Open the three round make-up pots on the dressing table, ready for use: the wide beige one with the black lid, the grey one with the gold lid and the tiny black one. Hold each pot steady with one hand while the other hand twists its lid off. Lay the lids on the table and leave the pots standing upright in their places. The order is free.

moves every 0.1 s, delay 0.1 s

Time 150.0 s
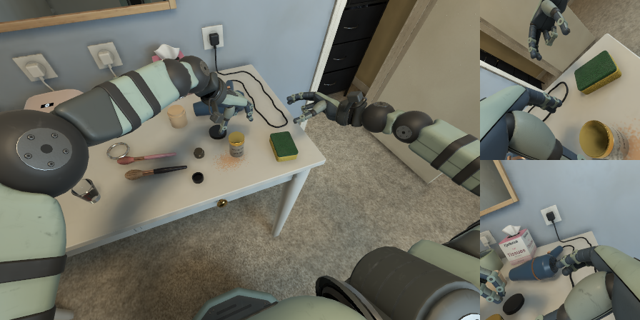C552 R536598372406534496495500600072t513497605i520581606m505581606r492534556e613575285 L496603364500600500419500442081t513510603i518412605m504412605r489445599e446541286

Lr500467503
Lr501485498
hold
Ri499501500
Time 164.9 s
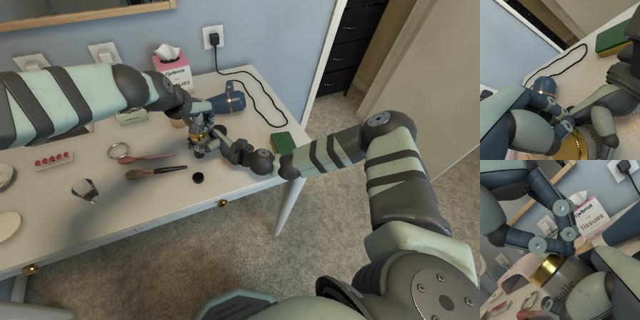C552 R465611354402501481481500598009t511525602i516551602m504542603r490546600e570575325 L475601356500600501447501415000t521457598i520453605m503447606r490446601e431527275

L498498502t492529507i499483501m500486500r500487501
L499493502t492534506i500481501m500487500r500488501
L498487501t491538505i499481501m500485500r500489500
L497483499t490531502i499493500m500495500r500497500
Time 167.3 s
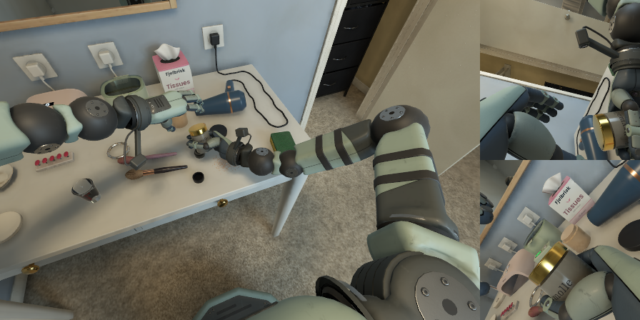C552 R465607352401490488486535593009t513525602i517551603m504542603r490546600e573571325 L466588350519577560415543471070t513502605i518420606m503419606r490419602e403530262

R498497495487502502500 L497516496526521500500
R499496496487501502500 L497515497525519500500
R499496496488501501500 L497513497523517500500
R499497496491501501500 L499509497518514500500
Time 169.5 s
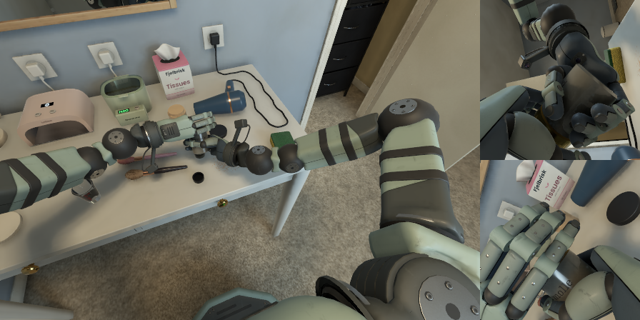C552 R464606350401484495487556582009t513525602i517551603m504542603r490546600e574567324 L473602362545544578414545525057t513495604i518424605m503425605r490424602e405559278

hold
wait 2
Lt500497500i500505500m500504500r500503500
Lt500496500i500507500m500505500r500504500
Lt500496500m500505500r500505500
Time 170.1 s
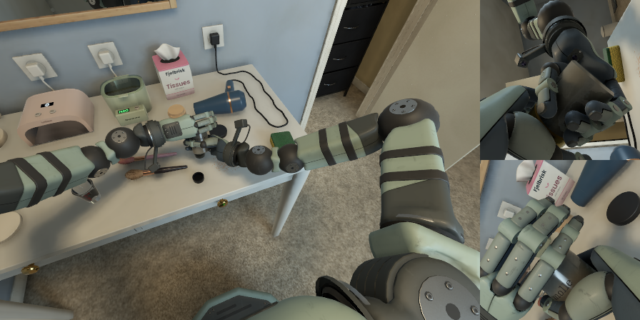C552 R464605350401484495487556582009t513525602i517551603m504542603r490546600e574567324 L473603362545544578414544525055t513495605i518429605m503427605r490426602e406559279

Lt500496500i500506500m500505500r500505500
Lt500496500i500505500m500505500r500505500
Lt500496500i500505500m500505500r500505500
Lt500496500i500505500m500505500r500505500
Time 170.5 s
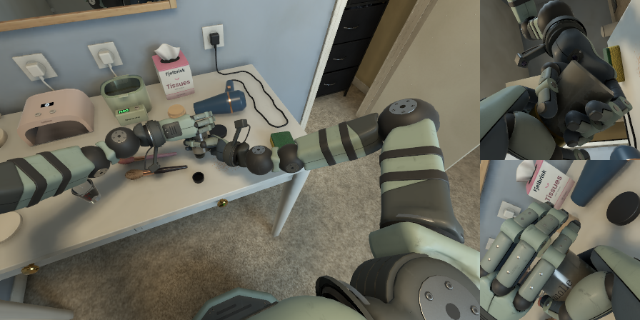C552 R464606350401484495487556582009t513525602i517551603m504542603r490546600e574567324 L473603362545544578414544525044t513491605i518435605m503433605r490432602e406559279

Lt500496500i500504500m500505500r500505500
Lt500496500i500504500m500505500r500505500
Lt500496500i500504500m500505500r500505500
Lt500495500i500504500m500505500r500505500
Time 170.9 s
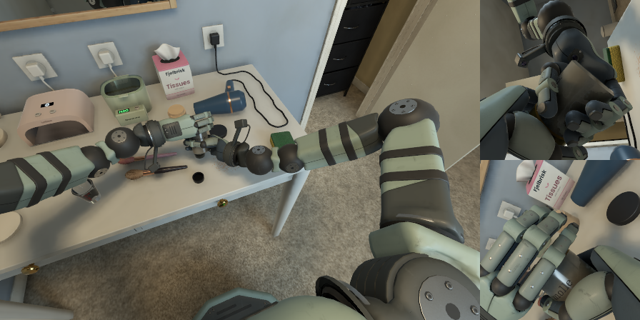C552 R464605350401484495487556582009t513525602i517551603m504542603r490546600e574567324 L473603362545544578414544525034t513486605i518440605m504439605r490439602e406559279

Lt500495500i500504500m500505500r500505500
Lt500501500i500504500m500505500r500505500
Lt500502500i500504500m500505500r500506500
Li500499500m500505500r500506500
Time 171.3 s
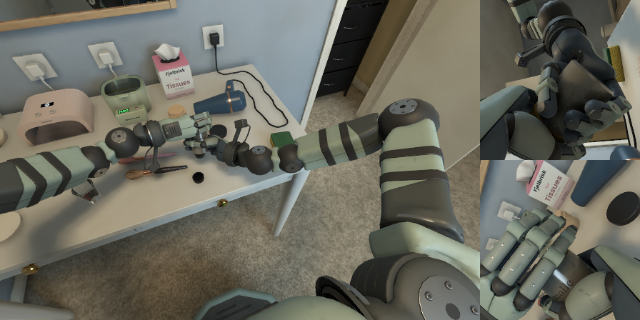C552 R464605350401484495487556582009t513525602i517551602m504542603r490546600e574567324 L473603362545544578414544525027t513485605i518445605m504446605r490445602e406559279

Lm500505500r500506500
Lm500505500r500506500
Lm500505500r500506500
Lm500505500r500506500
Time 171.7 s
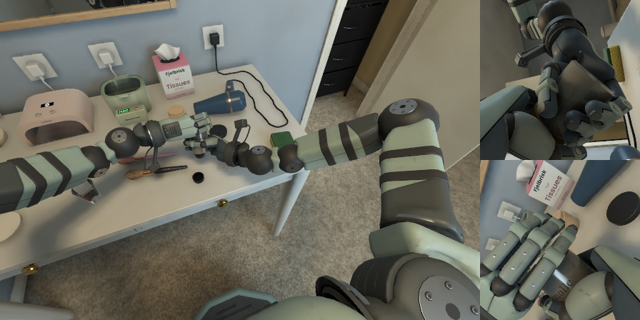C552 R464605350401484495487556582009t513525602i517551602m504542603r490546600e574567324 L473603362545544578414544525026t513486605i518443605m504452605r490452603e406559279

Li500499501m500505500r500506500
Lm500505500
Lt500491499i500502500m500500499r500497499
Lt501485497i500506498m500500498
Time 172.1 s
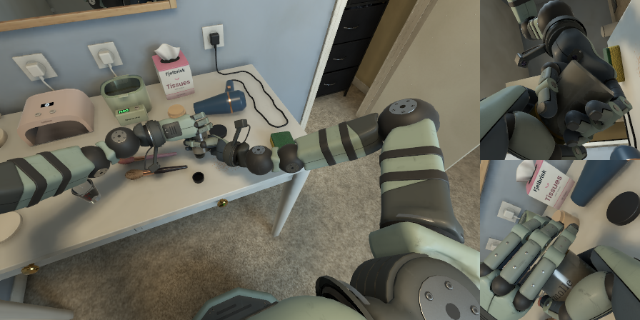C552 R464605350401484495487556582009t513525602i517551602m504542603r490546600e574567324 L473603362545544578414544525022t513485605i518443606m504457605r490457602e406559279

Lt501482496i500508497m500501498r500496500
Lt501487497
Li499506499m500503500r500501500
Lm500502500
hold
Li500505499
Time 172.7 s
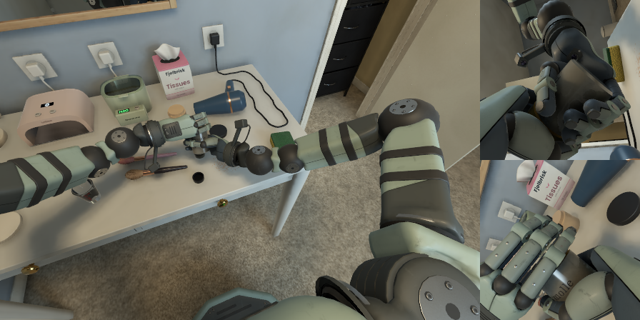C552 R464605350401484495487555582008t513525602i517551602m504542603r490546600e574567324 L473603362545544578414545525011t513477603i517446604m504459604r490454602e406560279

Lt502482495i500511497m500502499
Lt503472489i500517494m500505497
Lt503472488
hold
R500500500500501499500i500488497r500498499 L500499498500498502500t504476491i498514496
R500500500500502498500 L499499498499496503500t504478492e498493497
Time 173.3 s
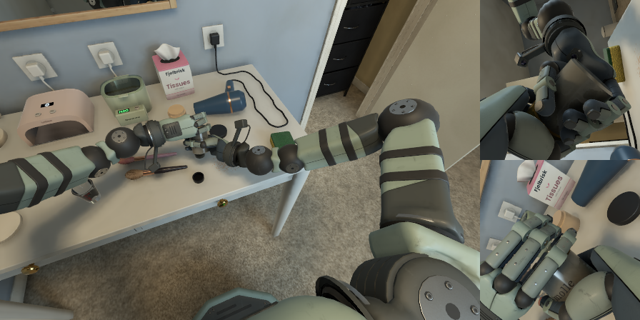C552 R464605350401484495486555582008t513525602i517550602m504542603r490546600e574567324 L473603362545544578414545525003t512471601i519449603m503463601r490454602e406560279

R500500500501503497500 L499499498499494504500
R500500500501503497500 L499499498499493505500
R500500500500504497500 L499499498499493505500
R499500501500505497500 L499499499499493505500
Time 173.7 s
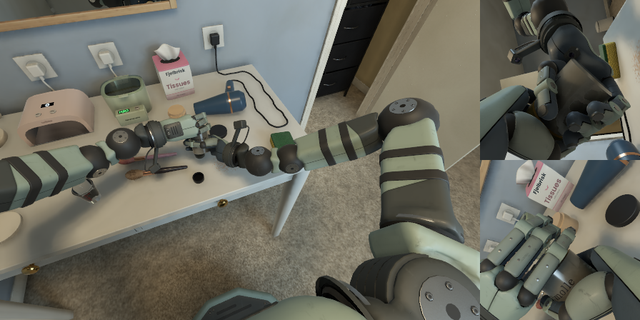C552 R464606350401486497490555583008t513525602i518551603m504542603r490546599e574567324 L473603362538547580411541519005t512473602i517448604m504464601r490454602e405555278

L498499499499493504500t504475490i500515495
R500500500 L498499498499495503500
R500500500501502498500
hold
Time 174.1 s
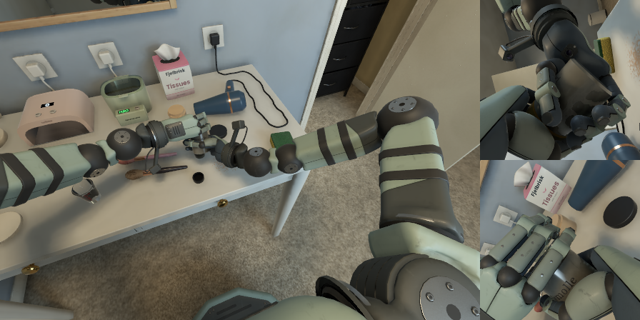C552 R464606351401487500493555583008t513525602i518550603m504541603r490546599e573566324 L472603362533548581409538514005t513473602i517448603m504464601r490454602e406553277

hold
hold
R501500501500503498500 L499499499499495503500
R501500501500505497500t503524492i499489496m499498499r500499500 L499500499498493505500
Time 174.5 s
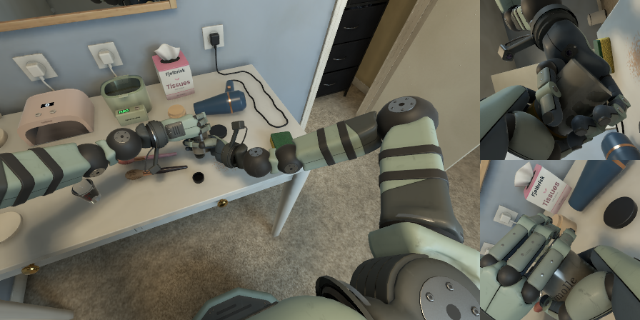C552 R464606351401488500493554584008t513525602i518550603m504541603r490546599e573566324 L472603362532549581408538514005t513473602i518449603m504464601r490454602e406553277

R500500500501506496500 L499499498498492506500
R500500501501506496500 L498499498499491506500
R501500501501505496500m501500500 L498499498499491505500
R501501502500505497500 L498500498499492505500
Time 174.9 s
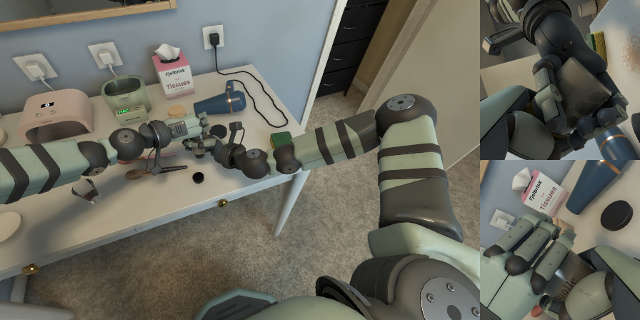C552 R464606351400492505500554584008t513525602i518549602m503542603r489546600e572565325 L472603363521552583405532504002t513472602i517452602m504464601r490454602e407548276

R501501502500504498500 L498499497499495504500i500509497
Rt504525491i499491497m500498499
hold
hold
hold
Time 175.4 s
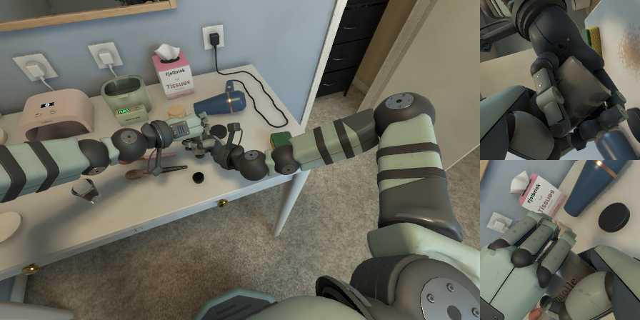C552 R463606351401493507502553585008t513525602i518549602m504542603r489546600e571565325 L471604363517553583405530501001t513471602i518452602m504464601r490454602e408546276

R501501502500503498500 L499499497499495504500
R501501502500504497500 L498499497499491506500
R502500502500505496500 L498498497498489507500
R502501503500506496500 L498499497498489507500
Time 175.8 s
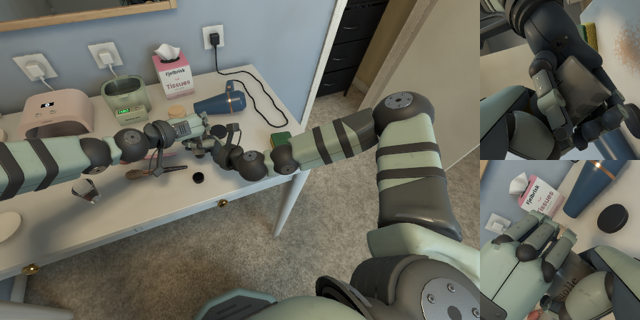C552 R463606351401495510506553585008t513525602i518549602m504542603r489546600e570564325 L471604363508555583403525493000t513470602i518451602m504464601r490454602e410542276

R501501503501506496500 L498499497498489507500
R501501503501506496500 L497499497498489508500
R502501502501506496500 L497499497498489508500
R502501502500506496500r501497499 L497499497498489507500e512489500
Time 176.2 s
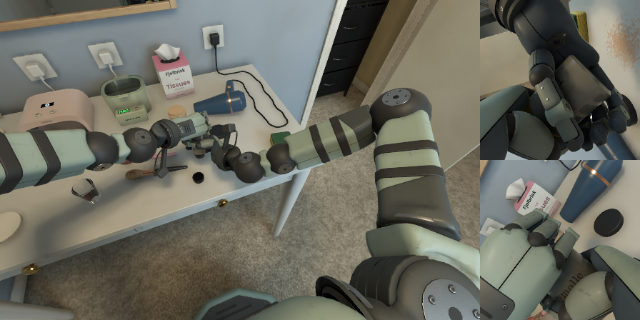C552 R463606351401498515512552585006t514526601i518548602m504542602r489546600e569563326 L470604363494557582403517482000t513470601i519450602m503464601r490454602e413538275

Rt501523493 L497499498499492505500
R502500502500503498500
hold
hold
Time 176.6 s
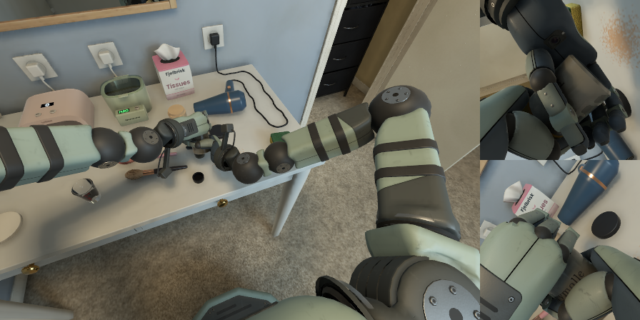C552 R463606352402500517515551585006t515525602i518548602m504541602r490545599e568562326 L470604363487557581404513475000t513470601i519450602m503464601r490454602e415536275

R501501501500502499500 L499500497500499501500
R501501501500500500500 L499500497501501499500
R501501501499499501500 L499500498501503498500
R502500501 L499499498500503499500
R502500501499500500500 L498498498500501500500
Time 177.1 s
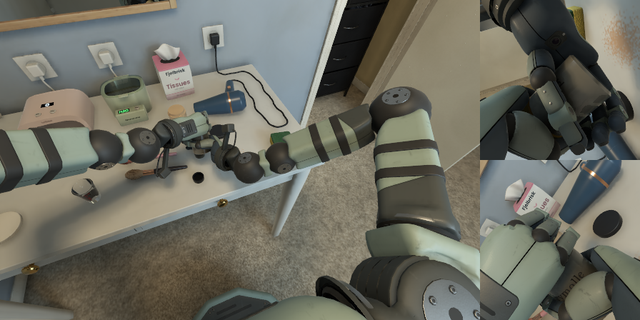C552 R463606352401498515512552585006t514525602i518548602m504541602r490545599e569563326 L470604363493557582403516480000t513469601i519450602m503464601r490454602e414538275

Rt501524491i499493498 L498497499
L498496499500499500500
L498495500
hold
